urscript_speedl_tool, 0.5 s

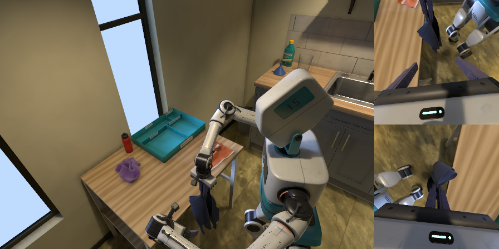R 16 1033 710, -1 100 1, -75 -1 66, 6. L -90 992 521, 29 85 45, 85 -2 -52, 128. Base. Camera 1132, -4 62 79, 100 7 0

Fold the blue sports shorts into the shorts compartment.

speedl(in_tool([0.000, 0.004, 0.029, 0.02, 0.01, 0.00]), a=5) # right
rq_move(247) # right
speedl(in_tool([0.000, 0.000, 0.000, 0.00, 0.00, 0.00]), a=5) # left
rq_move(0) # left
set_base([0.000, 0.000, 0.000])
